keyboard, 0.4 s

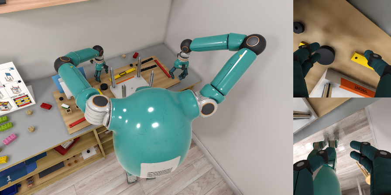R 256 747 749, -1 100 0, 99 1 14, 31, tips 0 -25 145, 12 23 147, -12 23 147. L -264 927 892, 0 100 0, 45 -1 89, 88, tips 0 53 146, 12 -51 147, -12 -52 147. Base. Camera 1001, 6 79 61, 100 -8 0

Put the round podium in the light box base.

R> x1 L> d5 r11 s15 q7 x14 thumb 0 -7 0 index 0 11 0 middle 0 11 0
